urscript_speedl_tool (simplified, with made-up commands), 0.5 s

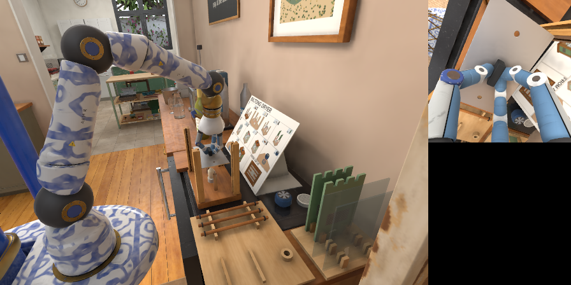R -34 375 709, -8 98 17, 96 3 27, 6, tips 0 -18 146, 6 5 144, -5 5 145. Base. Camera 539, -3 44 90, 100 6 0

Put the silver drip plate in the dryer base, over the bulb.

speedl(in_tool([-0.016, 0.004, 0.084, 0.00, 0.00, 0.00]), a=5)
rq_move(255)
set_thumb([0.000, 0.000, 0.000])
set_index([0.000, 0.000, 0.000])
set_middle([0.000, 0.000, 0.000])
set_base([0.000, 0.000, 0.000])
